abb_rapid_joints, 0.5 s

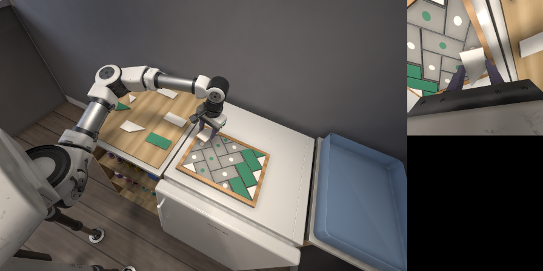R joints -34 105 79 96 74 99 -67, 725 -143 926, 0 1 -100, -4 100 1, 47. Torso joints 504. Base. Camera 302 -382 1537, 52 31 -80, 65 -75 13
MoveAbsJ [-33.7,105.1,79.3,96.2,73.6,99.2,-67.3], vmax, fine, tool0;
g_MoveTo 47.3;
Set_torso [504.5];
Set_base [0.0,0.0,0.0];

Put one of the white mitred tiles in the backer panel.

MoveAbsJ [-14.3,102.4,84.2,75.3,79.6,98.6,-36.0], vmax, fine, tool0;
g_MoveTo 37.5;
